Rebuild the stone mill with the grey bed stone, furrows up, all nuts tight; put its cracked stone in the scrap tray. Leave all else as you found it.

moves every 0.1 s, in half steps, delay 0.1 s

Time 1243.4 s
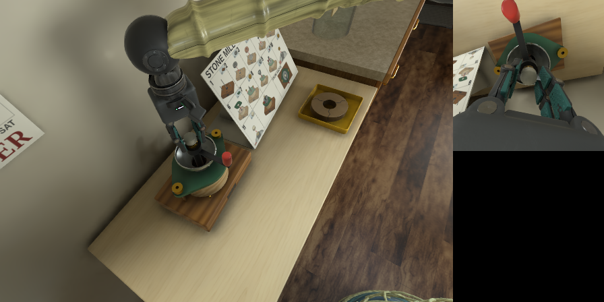C555 R464610342500600500419500441028e582545363

hold
R500500500500506500500
R500500500500542500494
R501500498500582500500e500480487
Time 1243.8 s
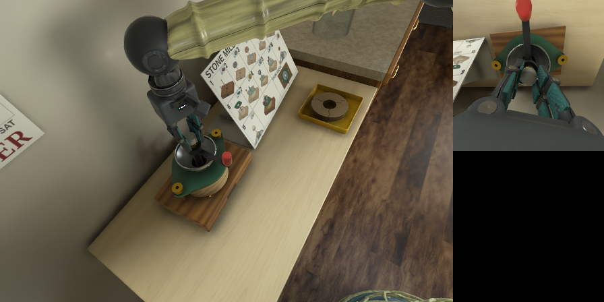C555 R464610342500600500419500442027e582544362

R499500497502600501500
R499500497502604501500e500470479
R499500497501606503500
R499500497502606501500e501468477
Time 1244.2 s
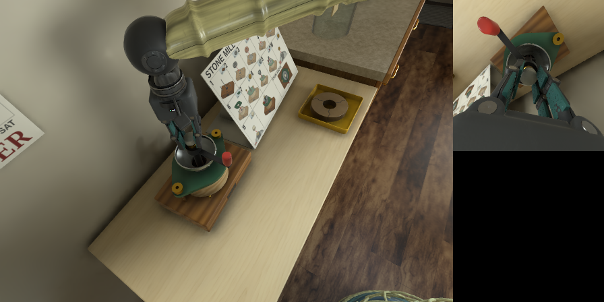C555 R464610342500600500401500513027e582538358

R499500497502608501500
R499500497501610503500
R499500497502610501500e497466470
R499500497502608501500
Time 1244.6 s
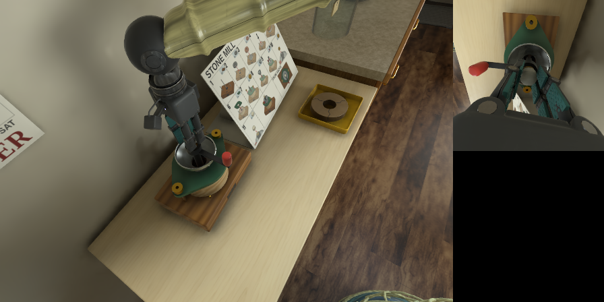C555 R464610342500600499443501582027e581530352

R498500499502608501500
R498500499502610501500e494464460
R498500499502610501500
R498500499502612501500e490464453
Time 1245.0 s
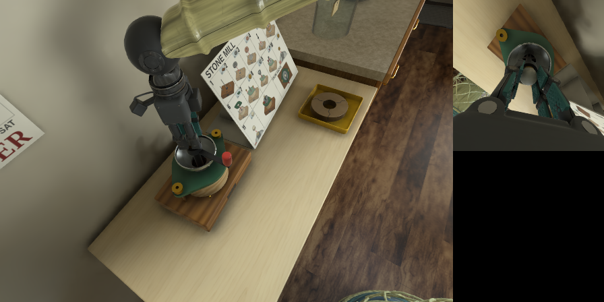C555 R464610342500600499522501598027e580523344

R498500499503614499500
R498500499503614499500e486466445
R498500499504614499500
R498500499503614499500e482468438
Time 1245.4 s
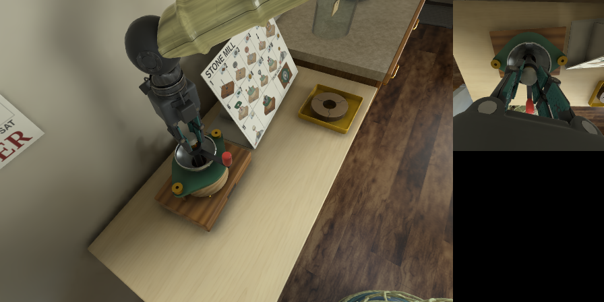C555 R464610342500600499588501547027e578515332

R498500499503616499500
R498500499503616499500e479476434
R500500500503614499500
R500500500503614499500
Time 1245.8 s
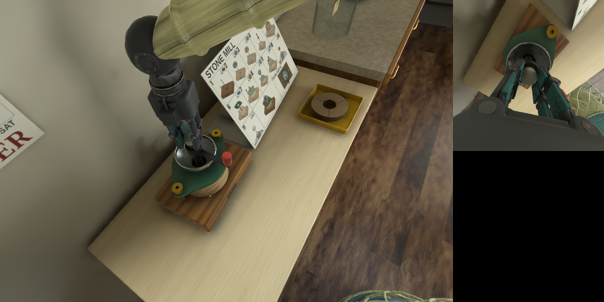C555 R464610342500600499593500462027e574510318

R500500500503614499500e475486429
R500500500503614499500
R500500500503604499510
R501498498503562499500e483498461
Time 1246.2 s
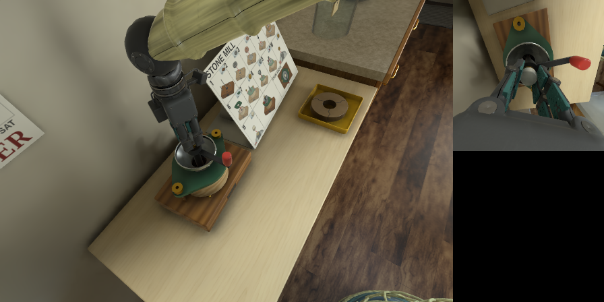C555 R463610342499600499532500405027e568507303

hold
R501500503
R501500503500488500500
R499500497500446500500
